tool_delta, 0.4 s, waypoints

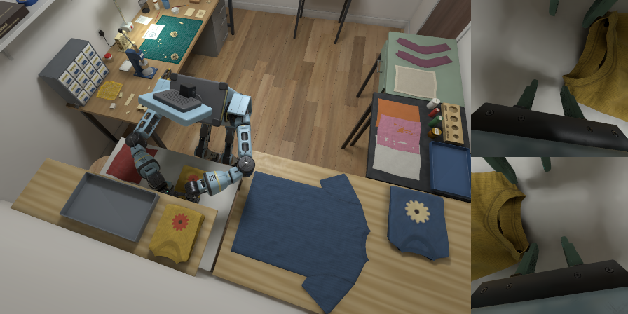R -482 1342 403, 11 95 -28, -33 -23 -92, 45. L -359 1341 363, -25 95 -17, 26 24 94, 45. Base. Camera 1382, -6 89 45, 100 7 0

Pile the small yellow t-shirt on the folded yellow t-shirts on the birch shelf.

R502500490500500500500 L501501490500500500500 B500500500
